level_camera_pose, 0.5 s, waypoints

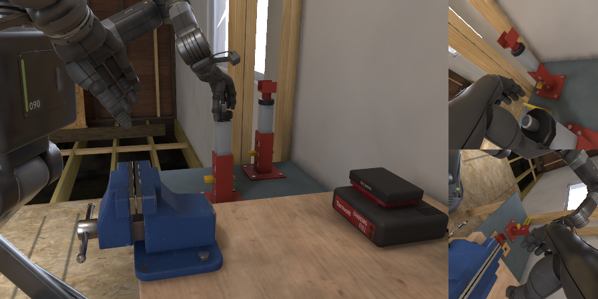R -148 121 513, 49 86 14, -33 4 94, 68, tips 15 6 124, 21 88 125, 4 88 125, -13 89 122, -27 89 109. L 2 226 1019, 7 99 12, -47 14 -87, 89, tips 25 11 122, 21 -92 126, 4 -93 125, -13 -93 122, -28 -94 107. Base. Camera 501, 1 32 95, 100 -2 0
R463530378549586514467504594068t500500500i500500500m500500500r500500500l500500500 L501556505507599512453514413089t500500500i500500500m500500500r500500500l500500500 B500500500

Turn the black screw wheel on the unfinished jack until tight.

R463530378549586513467504594068i500501500l500501499 L506557512506599512458513410075t488485502 B500500501
